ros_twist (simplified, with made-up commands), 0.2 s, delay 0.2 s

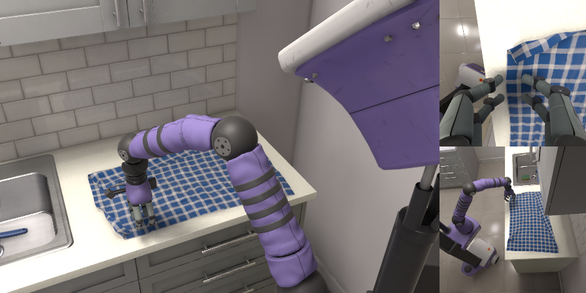R 506 -264 964, 0 0 -100, 53 -85 0, 30, tips 19 -23 147, 18 23 147, -18 23 147, -18 -23 147. Camera 168 629 1860, 10 -82 -57, -99 -12 0

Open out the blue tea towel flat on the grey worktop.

twist: {linear: {x: 0.007, y: 0.013, z: -0.079}, angular: {x: 0.00, y: -0.01, z: -0.15}}
gripper: {position: 0.034}
thumb: {thumb_x: 0.000, thumb_y: 0.000, thumb_z: 0.000}
index: {index_x: 0.000, index_y: 0.000, index_z: 0.000}
middle: {middle_x: 0.000, middle_y: 0.000, middle_z: 0.000}
ring: {ring_x: 0.000, ring_y: 0.000, ring_z: 0.000}
